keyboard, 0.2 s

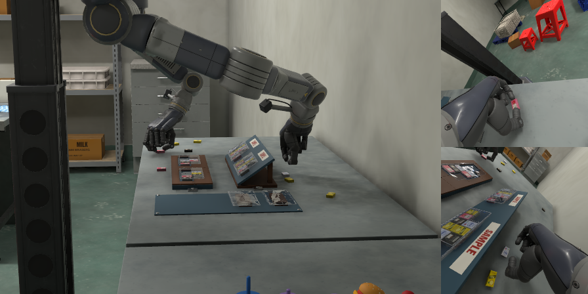R 181 375 1683, 0 100 -1, -16 1 99, 17, tips 17 25 106, 17 69 108, 7 44 74, -10 40 66, -21 39 60. L -189 404 1981, -1 100 0, 79 0 61, 11, tips 17 -28 107, 18 -64 108, 7 -44 72, -10 -40 64, -21 -39 58. Base. Camera 407, 0 19 98, 100 0 0

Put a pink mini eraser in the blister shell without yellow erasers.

R> x1 L> d3 r12 s5 e1 x11 thumb 0 -1 0 index 0 1 0 middle 0 0 -3 ring 0 0 -3 little 1 0 -1
